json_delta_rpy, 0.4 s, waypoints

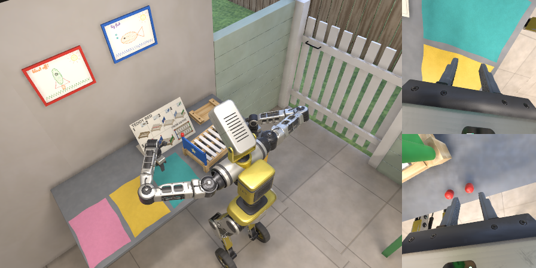R 270 -335 82, 0 0 -100, -11 -99 0, 40. L 419 300 224, 0 0 -100, -100 -8 0, 45. Base. Camera -561 641 1606, 55 -37 -75, -63 -78 -7

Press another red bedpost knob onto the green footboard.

{"right": {"position": {"x": -1.1, "y": -0.7, "z": -10.9}, "rotation": {"roll": 0.0, "pitch": 0.0, "yaw": -0.1}}, "left": {"position": {"x": 6.9, "y": 8.8, "z": -2.7}, "rotation": {"roll": 0.5, "pitch": 0.2, "yaw": -4.3}}, "base": {"forward": 0.0, "left": 0.1, "turn_left": 0.0}}
